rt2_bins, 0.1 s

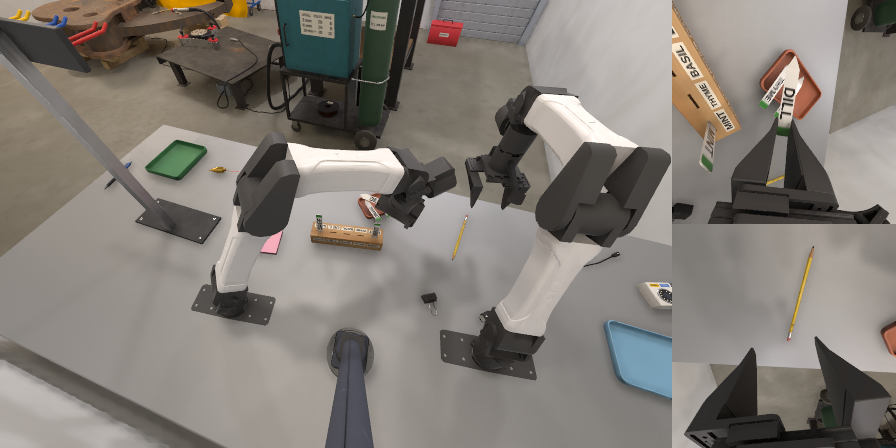R 396 -297 121, -4 -2 -100, -9 100 -2, 75. L 371 -28 100, 46 -4 -89, 81 -39 44, 15. Camera -89 13 634, 56 11 -82, 19 -98 0

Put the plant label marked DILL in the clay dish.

0 128 128 128 128 128 128 0 129 125 126 137 130 117 210
